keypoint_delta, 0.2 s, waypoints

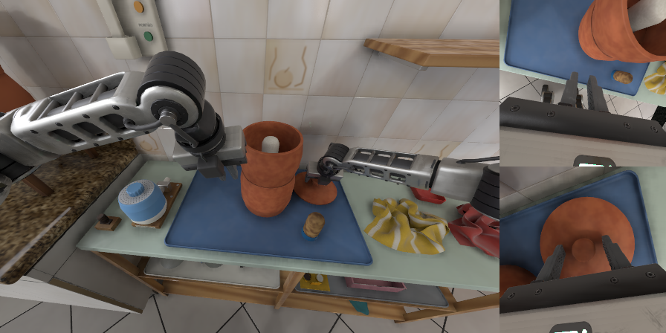R 267 493 457, 8 91 40, 98 0 -18, 62. L -47 258 258, 17 93 32, 98 -17 -1, 17. Base. Camera 1346, 0 67 74, 100 0 0

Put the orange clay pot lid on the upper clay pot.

R500500499539500494461500510 L500500500 B500500500
